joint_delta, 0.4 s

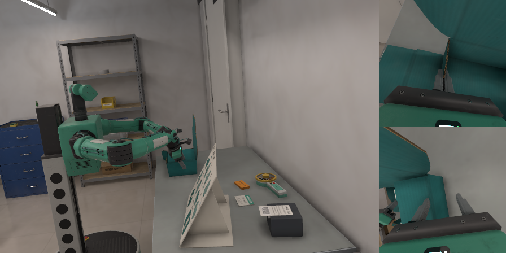R joints 98 62 -99 114 88 -56 66, 598 -239 92, 37 36 -86, -13 -89 -43, 68. L joints 81 30 -87 106 48 -79 74, 651 62 40, 58 -6 -82, -10 -99 0, 2. Torso joints 488. Base. Camera 347 -1884 647, 18 96 -21, 98 -20 -9

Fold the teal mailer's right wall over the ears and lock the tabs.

R514429482494465484572487 L495498501490516511486498 B500500500
